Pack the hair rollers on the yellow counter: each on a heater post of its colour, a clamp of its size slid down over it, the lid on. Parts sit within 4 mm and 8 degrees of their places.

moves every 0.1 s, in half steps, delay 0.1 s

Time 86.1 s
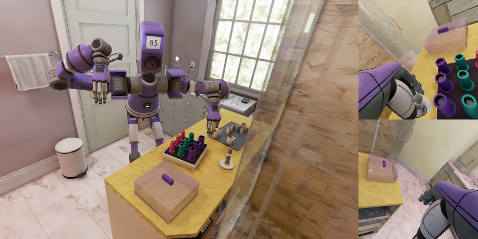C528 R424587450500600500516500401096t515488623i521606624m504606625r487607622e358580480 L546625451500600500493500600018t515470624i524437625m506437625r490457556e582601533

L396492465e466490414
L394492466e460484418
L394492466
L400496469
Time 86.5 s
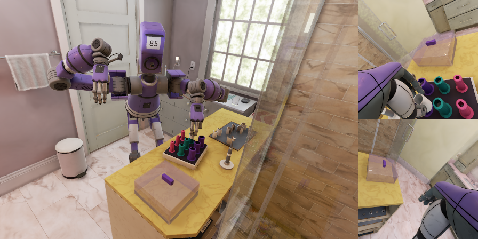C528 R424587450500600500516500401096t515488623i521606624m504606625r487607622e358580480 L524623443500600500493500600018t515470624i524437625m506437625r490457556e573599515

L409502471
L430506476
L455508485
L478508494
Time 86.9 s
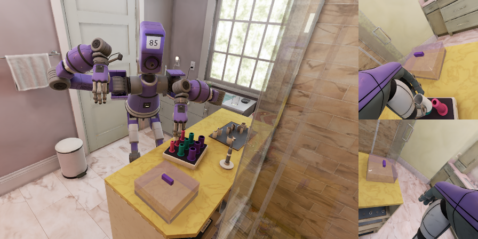C528 R424587450500600500516500401096t515488623i521606624m504606625r487607622e358580480 L507624438500600500493500600018t515470624i524437625m506437625r490457556e564598504

L491504498
hold
Lt500486496
hold
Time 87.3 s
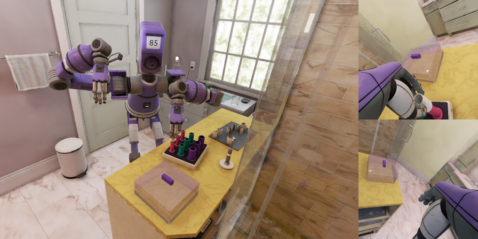C528 R424587450500600500516500401096t515488623i521606624m504606625r487607622e358580480 L505624437500600500493500600018t515470624i524437625m506437625r490457556e563599503

hold
L502502501
L504504501
L504508501
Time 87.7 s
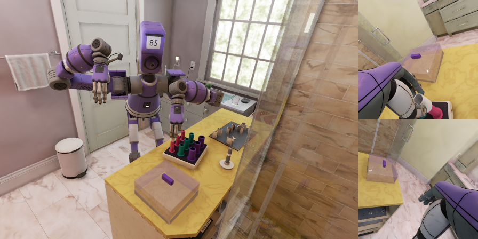C528 R424587450500600500516500401096t515488623i521606624m504606625r487607622e358580480 L505625438500600500493500600018t515470624i524437625m506437625r490457556e564599503

L502510501
L500512500
L498512499
L500512500
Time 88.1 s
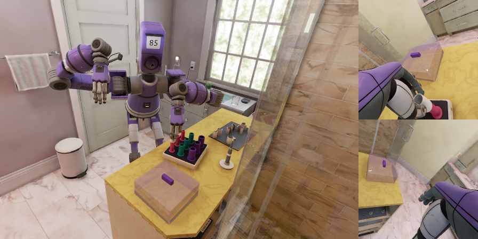C528 R424587450500600500516500401096t515488623i521606624m504606625r487607622e358580480 L506627438500600500493500600018t515470624i524437625m506437625r490457556e564600504

L500512500
hold
hold
hold
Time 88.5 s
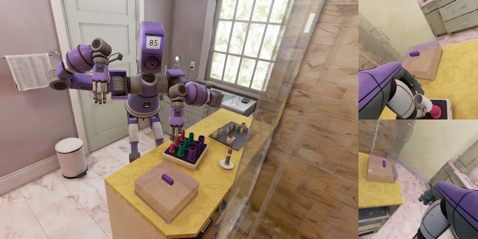C528 R424587450500600500516500401096t515488623i521606624m504606625r487607622e358580480 L506628437500600500493500600018t515470624i524437625m506437625r490457556e564601504

L500516500
L500528500e505508504
L499538502
L500538500
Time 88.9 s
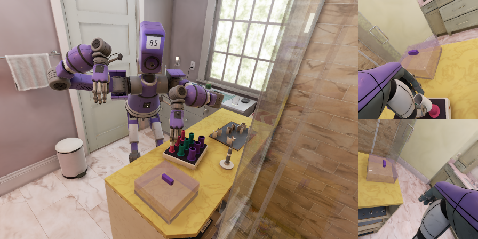C528 R424587450500600500516500401096t515488623i521606624m504606625r487607622e358581480 L506632438500600500493500600018t515470624i524437625m506437625r490457556e565603504

L502540501500500500500
L502542501
L500540500
L500534500
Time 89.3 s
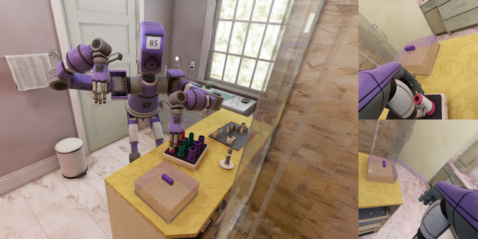C528 R424587450500600500516500401096t515488623i521606624m504606625r487607622e358581480 L506640438500600500493500600018t515470624i524437625m506437625r490457556e565607505

L500522500
hold
hold
L502506501t500489497i499505499m500506498
L502500501t500496499i500501499m500502499
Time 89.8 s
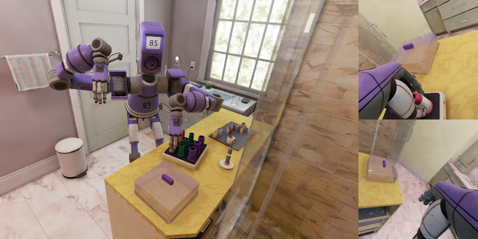C528 R424587450500600500516500401096t515488623i521606624m504606625r487607622e358581480 L505641438500600499493501600018t515470624i524438625m506437625r490457556e565607505

Lt500501500i500499500m500499500
L500502500t500501500m500499500
Lt500501500i500498500m500498500
L500498500t500502500i500497500m500498500
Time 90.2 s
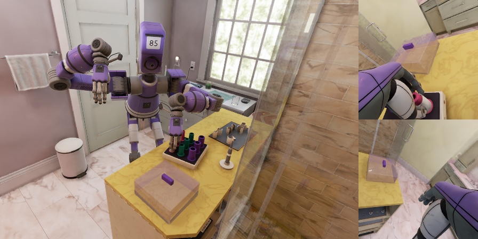C528 R424587450500600500516500401096t515488623i521606624m504606625r487607622e358581480 L506641438500600500493500600022t514472624i524436625m505435625r490457556e565607505

L500482500t500506500i500494500m500493500r500501502
L500458500i500494500r500501505
L502428501t501504500r500503506e497456495
L508414507500498500500m501498500r500502506
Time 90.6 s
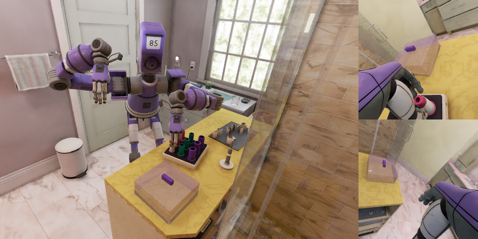C528 R424587450500600500516500401096t515488623i521606624m504606625r487607622e358580480 L506633438500600500493500600034t514478624i524429625m506429625r490459560e565603504

L539440529500488500500r500501505
L570484553500478500500
L585510566500472500500r500500502
L588518569500470500500e554506581
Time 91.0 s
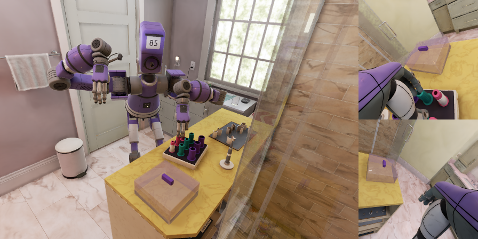C528 R424587450500600500516500401096t515488623i521606624m504606625r487607622e358580480 L515626445500600500483500599035t515478624i524429625m506428625r490460565e569599509

L588520569501472498500e550502589
L588520569503472500500
L590520570502472501500
L588522569500472500500
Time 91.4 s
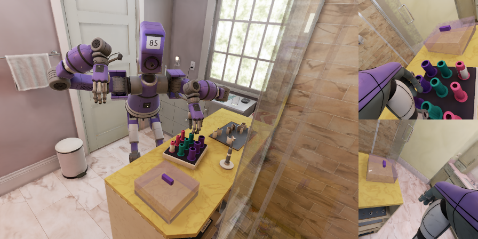C528 R424587450500600500516500401096t515488623i521606624m504606625r487607622e358580480 L536630462499600500461500592035t515478624i524429625m506428625r490460566e582601533

L587520568501472498500
L588520569501472498500
L584520568500472500500
L586522569500472500500
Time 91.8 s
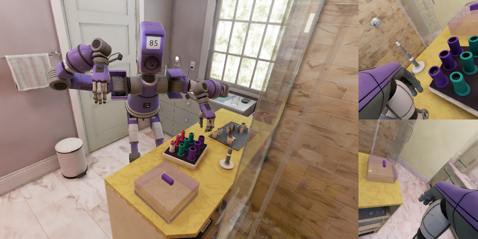C528 R424587450500600500516500401096t515488623i521606624m504606625r487607622e358581480 L554634476500600499443501582035t515478624i524429625m506428625r490460566e586602556

L581524562503474500500
L573526556503476500500
L555528543501482498500
L534526527500488500500
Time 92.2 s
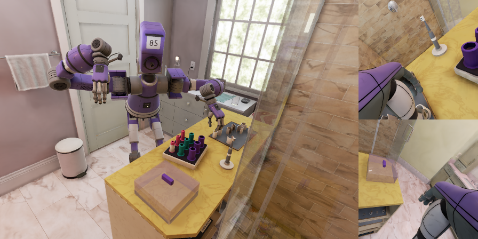C528 R424587450500600500516500401096t515488623i521606624m504606625r487607622e358581480 L569640488500600500430500571035t515478624i524429625m506428625r490460566e584599574

L514518512
hold
L500500500
hold
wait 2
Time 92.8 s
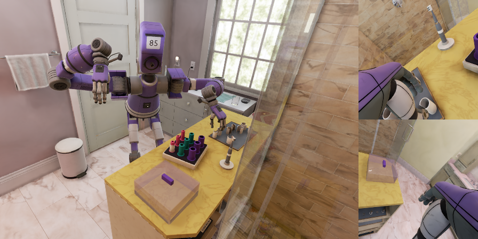C528 R424587450500600500516500401096t515488623i521606624m504606625r487607622e358580480 L571642489500600500428500570035t515478624i524429625m506428625r490460566e583599576

L500514497
L500530497t500498500i500501500m500502500
L500536497t500492500i500506500m500508500
L500530500t500489500i500510500m500512500
L500518500t500490500i500510500m500507500
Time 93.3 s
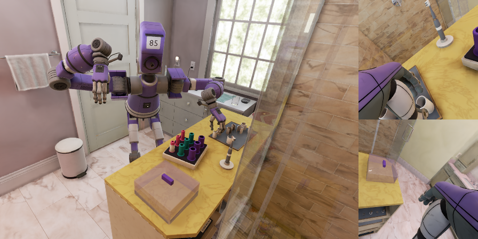C528 R424587450500600500516500401096t515488623i521606624m504606625r487607622e358580480 L571647489500600500428500570026t515474624i524432625m506433625r490460566e583600576

Lt500497499i499500500m500501499
Lt501491497i499500499m500502498r500499498
Lt502486495i499503498m499506497r500500497
Lt501487496r500500497
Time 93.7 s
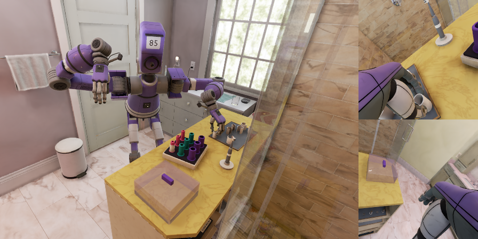C528 R424587450500600500516500401096t515488623i521606624m504606625r487607622e358580480 L571648489500600500428500570020t515470624i523435625m507435625r490459565e583600576

L500500500i499507499m500508498r500500497
L498482499r500500497
L491460495500502500500r500500497
L473436482500506500500t500493498i499504499m500505498r500499497
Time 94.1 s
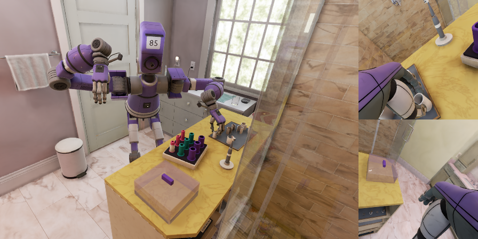C528 R424587450500600500516500401096t515488623i521606624m504606625r487607622e358580480 L571646488500600500428500570019t516469624i524436625m506436625r490460561e584600575

L451426468500512500500t500492498r500499497
L432434454500516500500t500491498e512502407
L417446446500520500500t500489497i500505498m499506498r500499498
L411460441500522500500t501488497
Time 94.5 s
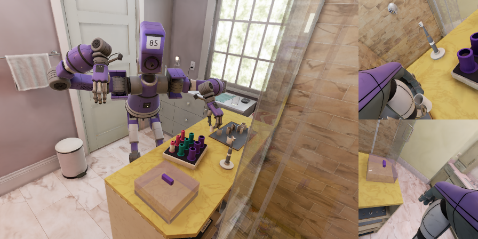C528 R424587450500600500516500401096t515488623i521606624m504606625r487607622e358581480 L560632481500600500435500576019t515470624i523436625m506436625r490459557e586600559

L405470438500522500500t501487496r500499499
L405476438500522500500m500507497r500499499e479490381
L402476436500522500500t500492498i499503499m501505498
L402476436500522500500
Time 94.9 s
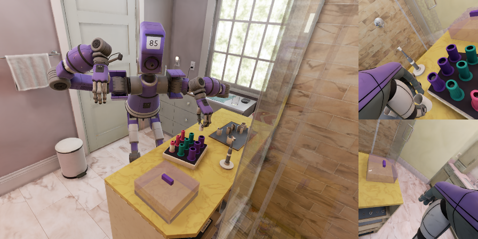C528 R424587450500600500516500401096t515488623i521606624m504606625r487607622e358580480 L540626468500600500448500585019t515469624i524436625m506436625r490457556e582599533

L404480437500522500500m500505498
L408486441499522502500
L417494446499520502500t501491498e454488425
L439506460500516500500e465496449
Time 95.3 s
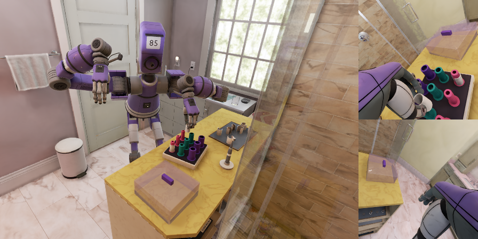C528 R424587450500600500516500401096t515488623i521606624m504606625r487607622e358580480 L520622456500600500462500593019t515470624i524436625m506436625r490457556e572597513

L463514476498510499500t501490497i499504499e478502470
L482514487499504502500t501489497m500506498e491508486
Lt501488497i499505499
Lm500507498
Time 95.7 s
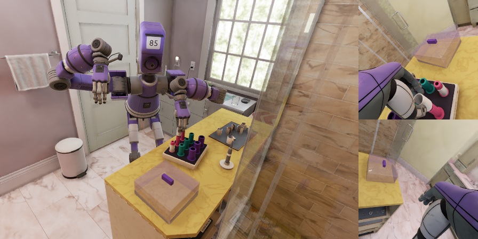C528 R424587450500600500516500401096t515488623i521606624m504606625r487607622e358581480 L513624451500600500468500595019t515469624i523436625m506436625r490457556e569598509

Li499506499
Lt500492498i499505499m500506498
Lt500491498
hold
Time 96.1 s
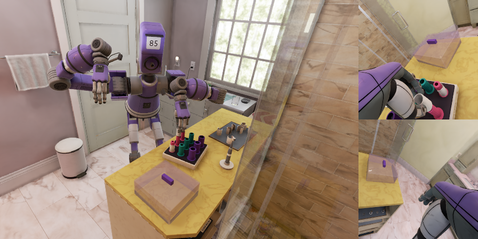C528 R424587450500600500516500401096t515488623i521606624m504606625r487607622e358581480 L513624451500600500468500595019t515470624i523436625m506436625r490457556e569598509

L500504503i500504499
L499508504
L499514504
L500518503
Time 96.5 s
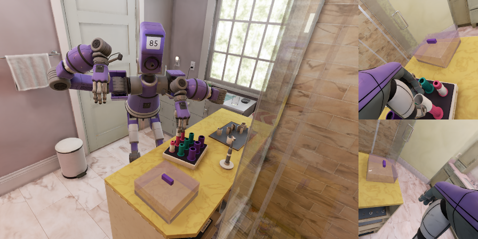C528 R424587450500600500516500401096t515488623i521606624m504606625r487607622e358581480 L513625451500600500468500595019t515470624i524436625m506436625r490457556e569598510

L500526500
L500532500
L500538500t501490497
L500542500t501488497i499505499m500506498
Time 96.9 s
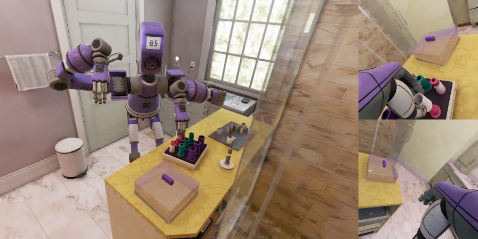C528 R424587450500600500516500401096t515488623i521606624m504606625r487607622e358581480 L513630451500600500468500595019t515470624i524436625m506436625r490457556e570602510

L500544500t501487496i499506498m500507497
L500544500t501486496
L502542501
L502536501
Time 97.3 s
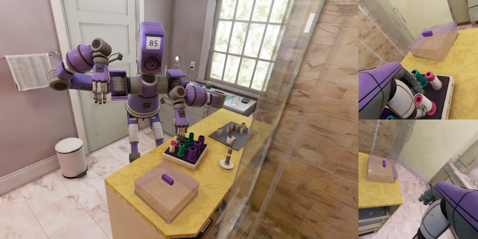C528 R424587450500600500516500401096t515488623i521606624m504606625r487607622e358581480 L513638451500600500468500595018t515470624i524437625m506436625r490457556e570606511

L500524500
hold
hold
hold
hold
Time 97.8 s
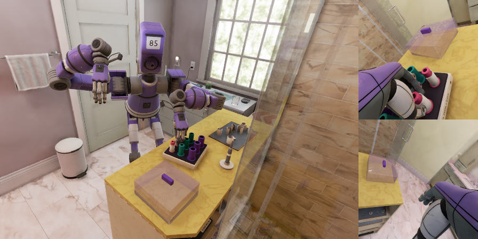C528 R424587450500600500516500401096t515488623i521606624m504606625r487607622e358581480 L513641451500600499468501595018t515470624i524437625m506437624r490457556e570607511

L502504501t501493498i499503499m500503499
L502500501t500501500i500501500m500501500
L500500500i500499500m500499500
L500500500t500501500i500498500m500498500
Lt500501500i500498500m500498500
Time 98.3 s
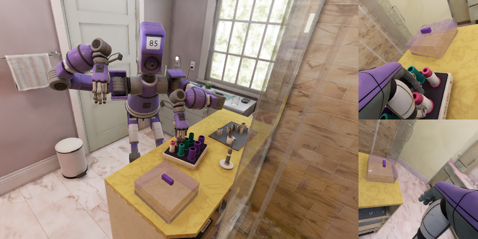C528 R424587450500600500516500401096t515488623i521606624m504606625r487607622e358581480 L513640451500600500468500595021t515472624i524436625m506436625r490457556e570607511

L500498500t500502500i500497500m500497500
L500480500t500506500i500495500m500495500r500502504e498482499
L500458500t500505500r500501505
L502430501m500497501r500501505
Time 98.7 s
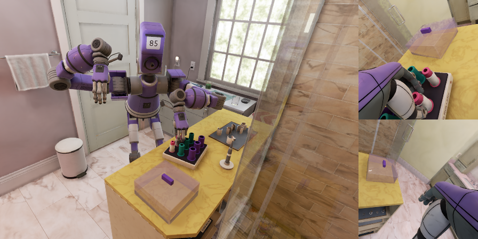C528 R424587450500600500516500401096t515488623i521606624m504606625r487607622e358580480 L513638451500600500467500595030t515475624i524431625m507431625r490458558e570604511

L508418507t500503500i500497501m500497501r500501506
L537440524500496500500t500504500i500496500m500496500
L570480548500494500500i500496500r500501504
L589508562500492500500m500498500e559502602
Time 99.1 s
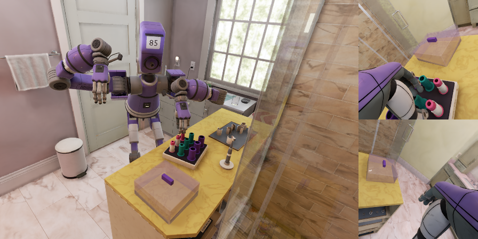C528 R424587450500600500516500401096t515488623i521606624m504606625r487607622e358580480 L516625453500600500467500594037t515479624i524427625m507427625r490459564e571599512

L592518565500492500500
L591520563501492498500
L589520562501492498500
L591520563500492500500
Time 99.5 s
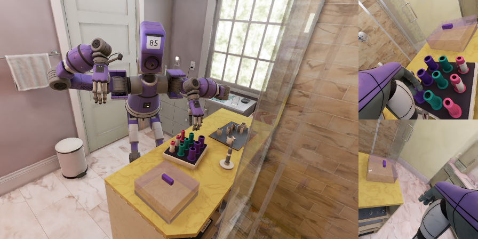C528 R424587450500600500516500401096t515488623i521606624m504606625r487607622e358580480 L537628468500600500461500592041t515481624i524425625m507425625r490460566e584601541

L591520563502492501500
L589520562503492500500
L591520563501492498500
L591522563500492500500
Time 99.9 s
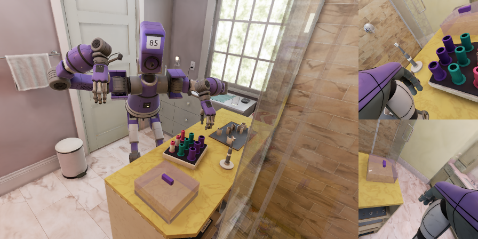C528 R424587450500600500516500401096t515488623i521606624m504606625r487607622e358580480 L556632481500600500456500590041t515481624i524425625m507425625r490460566e585600569

L589522562500492500500e471482615
L583524557500492500500e467486596
L574526552500492500500e467488580
L555528537500494500500e475492556
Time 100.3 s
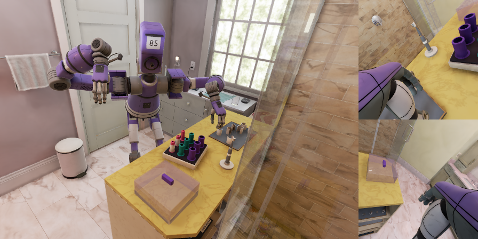C528 R424587450500600500516500401096t515488623i521606624m504606625r487607622e358581480 L573637493500600500451500587041t515481624i524425625m507425625r490460566e578596590

L536526523
L515516510
L505506504
hold
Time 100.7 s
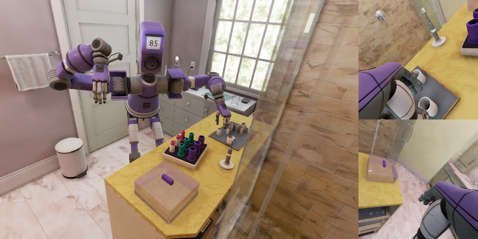C528 R424587450500600500516500401096t515488623i521606624m504606625r487607622e358581480 L580642498500600500449500586041t515481624i524425625m507425625r490460566e576595594

L500500500
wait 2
L500514497
L500530497t500497500i500502500m500503500
L500536497t500491500i500507500m500508500
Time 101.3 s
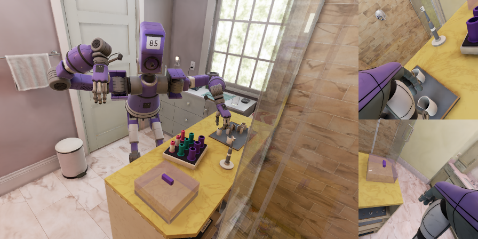C528 R424587450500600500516500401096t515488623i521606624m504606625r487607622e358581480 L580645498500600500449500586040t515480624i524426625m507426625r490460566e576595594

L498532499t500489500i500511500m500511500
L500518500t500498500i499500500m500501500
Lt501495499i499501500m500502499r500500499
Lt501488497i499502499m499504498r500500497
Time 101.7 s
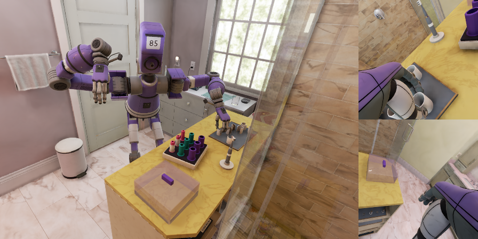C528 R424587450500600500516500401096t515488623i521606624m504606625r487607622e358581480 L580649498500600500449500586029t515474624i524431625m507431625r490460566e577595594

Lt501486496i499506498m499507497
Lr500500497
L500498500t501487497i499507499m500509498r500500497
L498480499t500492498i500504500m500506499
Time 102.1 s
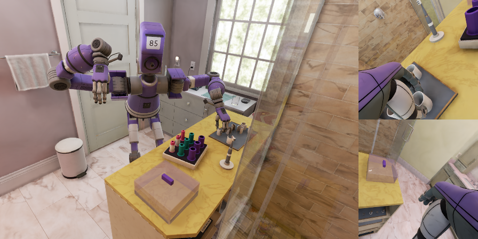C528 R424587450500600500516500401096t515488623i521606624m504606625r487607622e358581480 L580649498500600500449500586025t515472624i523432625m506432625r490460562e577595594

L494458495r500500497
L483432483t500491498
L472418468500502500500r500499497
L454426449500504500500
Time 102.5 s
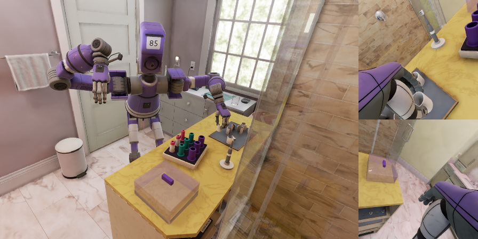C528 R424587450500600500516500401096t515488623i521606624m504606625r487607622e358581480 L577636494500600500450500586026t515473624i524432625m506432625r490459558e579596589

L437442435500506500500t500490498i499504499r500499498
L425460422500508500500t500491498r500499499
L423478417500508500500t500489497i499505499m500506498r500499499
L422488416500508500500t500491498i500504499r500499499e512512365
